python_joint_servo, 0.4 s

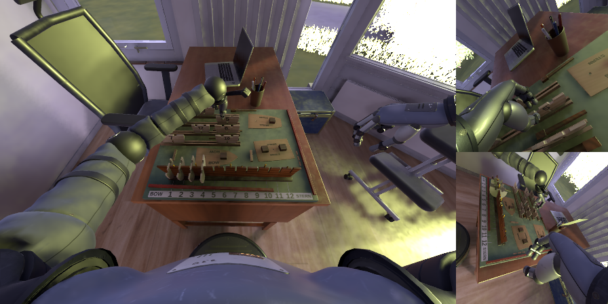R joints 77 101 -63 121 117 -67 -29, 383 -369 251, 0 0 -100, 65 76 0, 20, tips 15 29 125, 24 64 125, 6 64 125, -10 40 66, -21 39 60. L joints 65 12 -63 74 30 -78 53, 680 25 95, 0 0 -100, -100 1 0, 16, tips 15 -31 124, 24 -63 125, 6 -62 125, -10 -40 66, -21 -39 60. Torso joints 607. Base. Head 0 54. Camera 133 0 568, 58 0 -82, 0 -100 0
right.servo_j([1.347, 1.765, -1.105, 2.117, 2.044, -1.176, -0.513])
right.gripper.move(0.020)
right.move_thumb(0.015, 0.029, 0.125)
right.move_index(0.024, 0.064, 0.125)
right.move_middle(0.006, 0.064, 0.125)
right.move_ring(-0.010, 0.040, 0.066)
right.move_little(-0.021, 0.039, 0.060)
left.servo_j([1.136, 0.206, -1.101, 1.292, 0.532, -1.369, 0.918])
left.gripper.move(0.016)
left.move_thumb(0.015, -0.031, 0.124)
left.move_index(0.024, -0.063, 0.125)
left.move_middle(0.006, -0.062, 0.125)
left.move_ring(-0.010, -0.040, 0.066)
left.move_little(-0.021, -0.039, 0.060)
torso.move(0.607)
base.move(0.000, 0.000, 0.000)
head.move(0.001, 0.950)

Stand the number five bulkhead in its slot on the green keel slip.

right.move_index(0.023, 0.065, 0.125)
right.move_middle(0.006, 0.064, 0.126)
left.servo_j([1.105, 0.205, -1.111, 1.275, 0.510, -1.333, 0.923])
left.gripper.move(0.006)
left.move_thumb(0.015, -0.036, 0.124)
left.move_index(0.024, -0.057, 0.125)
left.move_middle(0.006, -0.056, 0.125)
